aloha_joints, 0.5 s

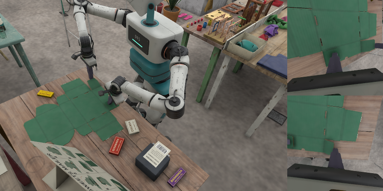R joints 107 40 -114 117 -83 73 -110, 391 -158 856, 0 0 -100, 4 -100 0, 0. L joints 75 48 -89 119 -96 62 -108, 382 73 821, 2 -42 -91, 3 -91 42, 0. Torso joints 309. Base. Camera 734 824 1722, -44 -55 -71, -81 58 6
[1.316, 0.844, -1.549, 2.084, -1.671, 1.089, -1.892, 0.00, 1.872, 0.703, -1.988, 2.040, -1.457, 1.272, -1.913, 0.00, 0.309, 0.000, 0.000, 0.000]

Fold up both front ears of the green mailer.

[1.303, 0.834, -1.558, 2.073, -1.683, 1.075, -1.892, 0.00, 1.828, 0.724, -1.927, 2.040, -1.392, 1.114, -1.944, 0.00, 0.308, 0.000, 0.000, 0.001]
